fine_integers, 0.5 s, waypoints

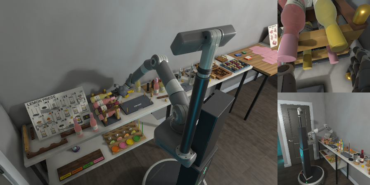R 739 40 860, 25 71 -65, 89 -43 -14, 152, tips 0 -92 176, 30 90 178, 0 90 178, -30 91 178. Base. Camera -285 716 1906, 56 -55 -62, -71 -70 -1
73915,4017,86023,-21161,-12343,-8521,15230,0,-9239,17603,3034,9021,17820,0,9021,17820,-3034,9077,17796,0,0,0

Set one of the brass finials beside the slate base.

73708,4156,86042,-21606,-11806,-8779,15230,0,-9233,17606,3034,9011,17824,0,9011,17824,-3034,9011,17824,0,0,0
